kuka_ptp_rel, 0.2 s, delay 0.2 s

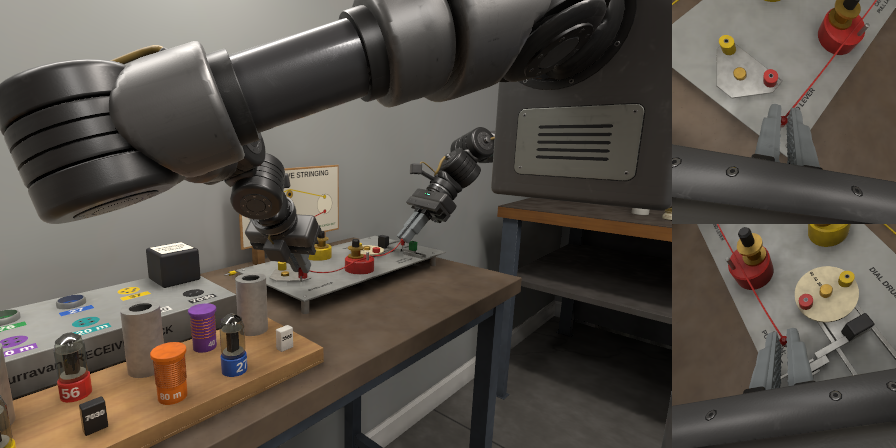R joints 61 45 -79 121 -44 -18 -105, 461 -94 82, 22 67 -71, 95 -32 0, 8. L joints 53 60 -68 123 -48 -13 -106, 460 213 81, 30 -58 -76, -89 -46 0, 9. Torso joints 776. Base. Camera -110 659 309, 71 -67 -21, -68 -73 0

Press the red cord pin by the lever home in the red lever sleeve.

R: PTP_REL {A1 0.78, A2 -0.67, A3 0.35, A4 -2.00, A5 -0.50, A6 1.41, A7 -0.36}
R: GRIP(0.0)
L: PTP_REL {A1 1.02, A2 -1.09, A3 0.26, A4 -1.99, A5 -0.88, A6 0.97, A7 -0.21}
L: GRIP(0.0)
